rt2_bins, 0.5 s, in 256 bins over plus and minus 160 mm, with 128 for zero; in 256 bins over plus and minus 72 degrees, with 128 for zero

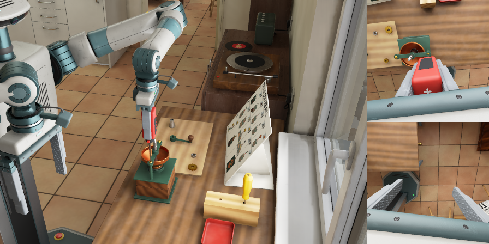R 448 -358 461, 0 0 -100, 0 -100 0, 128. L 471 136 309, 0 0 -100, 22 -98 0, 42. Base. Camera 987 -892 1080, -30 79 -54, 93 36 1

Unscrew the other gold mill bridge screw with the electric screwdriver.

0 128 128 128 128 128 128 0 127 128 127 128 128 128 200 128 128 128
